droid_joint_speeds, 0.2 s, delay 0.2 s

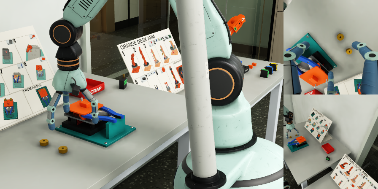R joints -20 12 121 -6 39 0, 356 131 937, 0 -1 -100, 91 41 0, 123, tips 0 -69 146, 60 35 146, -60 35 147. Torso joints 252. Base. Camera -450 970 1443, 52 -78 -35, -83 -56 1

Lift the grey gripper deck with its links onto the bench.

[0.23, -0.07, -0.06, 0.04, 0.15, 0.05, 0.13, 0.000, 0.000, 0.000, 0.000, 0.000, 0.000, 0.000, 0.000, 0.000, 0.000, 0.000, 0.000, 0.00]
